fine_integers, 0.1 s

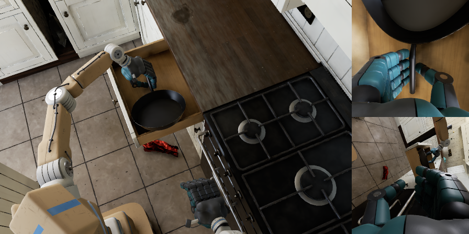R 507 38 895, -14 88 -45, 37 47 80, 26, tips 0 -28 180, 43 24 184, 14 24 184, -14 24 184, -43 24 184. L 533 671 765, 45 -26 -85, -89 -4 -45, 14, tips 0 27 180, 43 -13 183, 14 -13 183, -14 -13 183, -43 -13 183. Camera 383 -204 2164, 13 41 -90, 92 -38 -4
50689,3784,89450,-3538,-24064,-14329,2624,0,-2782,18025,4273,2421,18367,1424,2421,18367,-1424,2421,18367,-4273,2421,18367,53350,67135,76522,-20208,20727,-7801,1407,0,2681,17961,4273,-1304,18334,1424,-1306,18335,-1424,-1306,18335,-4273,-1306,18335

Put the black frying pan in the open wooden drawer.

50728,3816,89439,-3537,-24056,-14326,2618,0,-2763,18033,4273,2431,18361,1424,2431,18361,-1424,2431,18361,-4273,2431,18361,54440,68280,76541,-20054,20817,-7727,52,0,380,17028,4273,-233,17939,1424,-299,17935,-1424,-235,17940,-4273,-303,17936
